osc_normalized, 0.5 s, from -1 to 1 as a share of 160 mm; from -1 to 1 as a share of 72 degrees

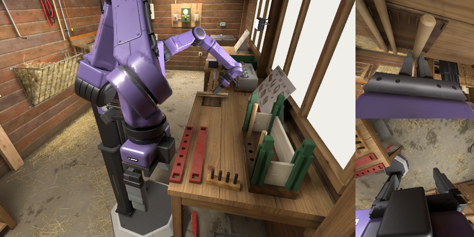R 367 -459 328, 0 0 -100, 0 -100 0, 94. L 330 569 86, -57 -9 -82, 16 -99 0, 17. Base. Camera 505 -679 638, -30 80 -53, 94 34 -2

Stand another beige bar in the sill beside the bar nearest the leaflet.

[0.000, 0.000, 0.000, 0.000, 0.000, 0.000, -1.00, 0.336, -0.579, 0.269, -0.064, -0.123, -0.077, 1.00, 0.000, 0.000, 0.000]
